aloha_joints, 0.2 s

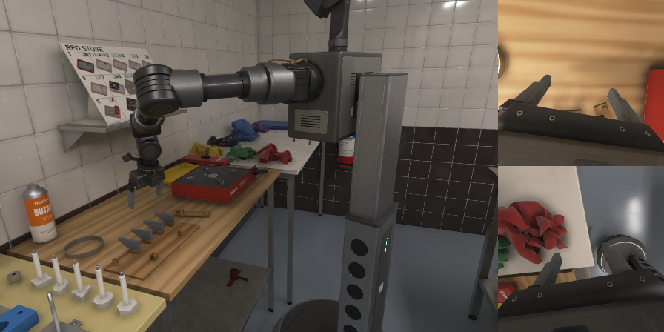R joints 100 59 -118 132 -72 -19 50, 403 -381 133, 16 -7 -98, -93 -34 -13, 76. L joints 95 70 -123 100 -46 -11 -58, 501 516 83, 31 -1 -95, 9 -100 4, 107. Torso joints 862. Camera -444 1059 513, 62 -73 -30, -77 -64 -2
[1.666, 1.217, -2.149, 1.737, -0.798, -0.185, -1.013, 0.97, 1.747, 1.035, -2.066, 2.297, -1.256, -0.331, 0.876, 0.69, 0.862]

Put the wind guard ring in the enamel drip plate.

[1.608, 1.237, -2.130, 1.545, -0.785, -0.099, -1.076, 0.97, 1.746, 1.033, -2.067, 2.295, -1.255, -0.332, 0.875, 0.69, 0.863]
